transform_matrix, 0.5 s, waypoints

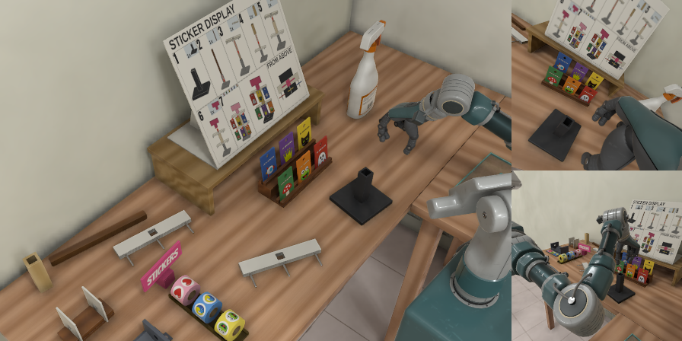R 431 -354 227, -1 7 -100, 100 -5 -2, 53, tips 15 13 124, 24 81 125, 6 81 125, -10 40 66, -21 39 59. Base. Camera -67 627 1209, 50 -49 -72, -70 -71 -1
matrix: 0.053 0.999 -0.014 0.431 0.996 -0.052 0.073 -0.354 0.073 -0.018 -0.997 0.227; gripper: 0.053; thumb: 0.015 0.013 0.124; index: 0.024 0.081 0.125; middle: 0.006 0.081 0.125; ring: -0.010 0.040 0.066; little: -0.021 0.039 0.059
base: 0.000 0.000 0.000

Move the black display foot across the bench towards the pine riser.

matrix: 0.071 0.997 0.003 0.477 0.997 -0.071 0.002 -0.309 0.002 0.002 -1.000 0.143; gripper: 0.054
